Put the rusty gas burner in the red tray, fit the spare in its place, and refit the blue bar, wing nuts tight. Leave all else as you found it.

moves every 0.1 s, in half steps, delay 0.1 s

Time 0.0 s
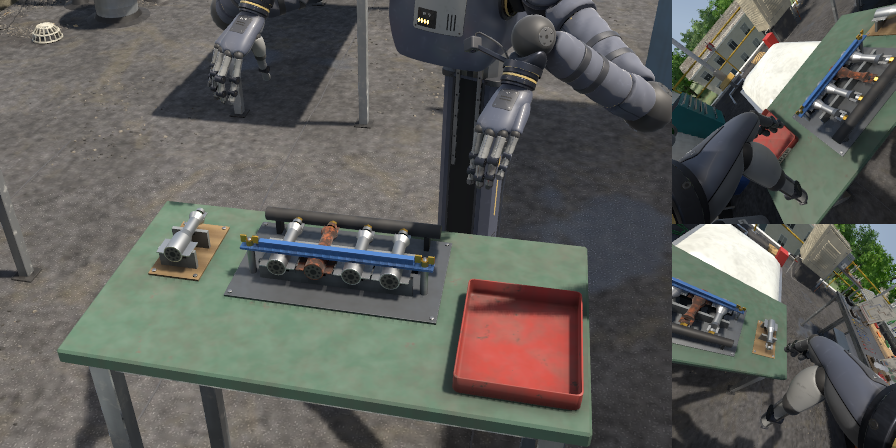C536 R454664602500600500444500417096t515488623i521606624m504606625r487607622l472604602e437656686 L563675542500600500556500583096t515512623i521394624m504394625r487393622l472396602e642671580

hold
B505500504
B516500515
B531501531
R498506488 L499506490 B545502544
L500508488 B554502551
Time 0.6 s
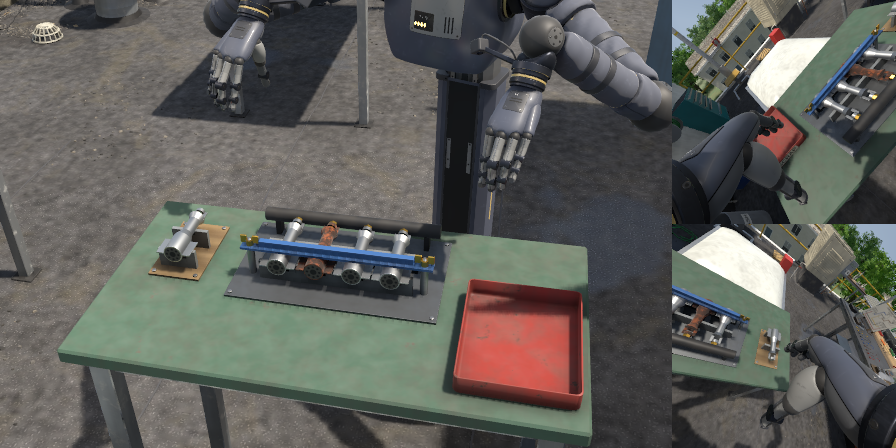C536 R456664584500600499451500413096t515488623i521606624m504606625r487607622l472604602e432656665 L569675533500600499549501587096t515512623i521394624m504394625r487393622l472396602e645670576

B557503552
R502498500 B554502551
L503496506 B546502543
B534501532
L501496506 B519501519
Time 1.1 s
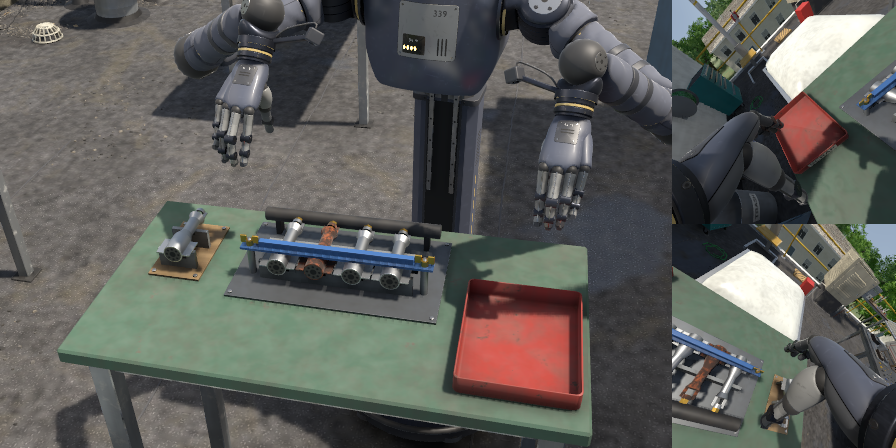C536 R464665541500600501467501406096t515488623i521606624m504606625r487607622l472604602e427656618 L584676510500600500533500594096t515512623i521394624m504394625r487393622l472396602e652670568

R499496508 L499496506
R498496512 L497494508
R497496510
hold
hold
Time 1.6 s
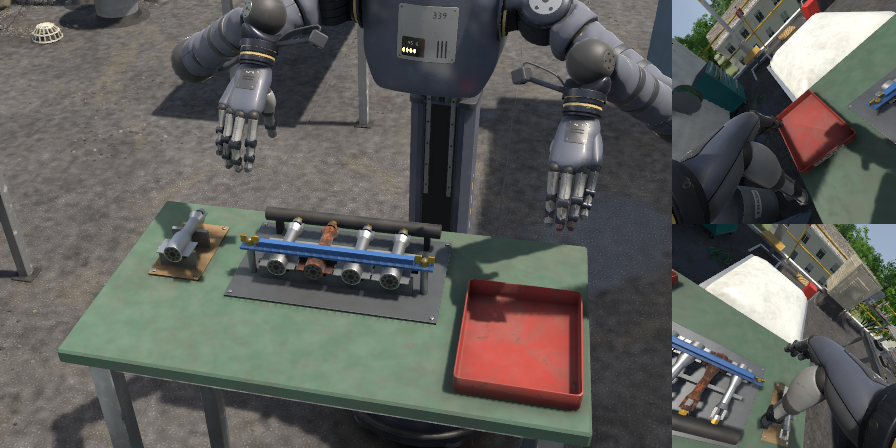C536 R464664541500600500468500405096t515488623i521606624m504606625r487607622l472604602e427656616 L585675511500600500532501595096t515512623i521394624m504394625r487393622l472396602e652670567

hold
hold
hold
hold
hold
